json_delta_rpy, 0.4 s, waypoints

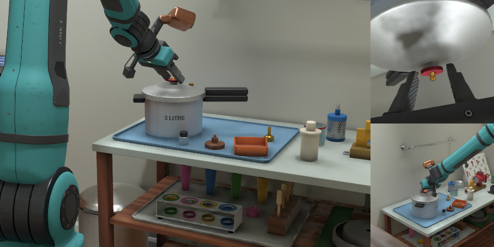R 762 -100 165, 63 -37 -68, 51 86 0, 44. Camera -851 -455 488, 95 19 -27, 20 -98 1

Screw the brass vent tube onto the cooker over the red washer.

{"arm": {"position": {"x": 0.2, "y": -4.0, "z": 33.3}, "rotation": {"roll": -1.7, "pitch": 2.2, "yaw": 2.0}}}
